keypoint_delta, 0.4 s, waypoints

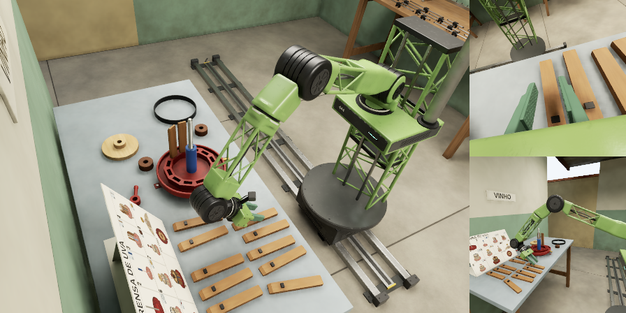R 148 985 731, 71 62 35, 45 0 -90, 39. Base. Camera 1819, 5 70 71, 100 -7 0

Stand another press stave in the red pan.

R507524502499499501500500501
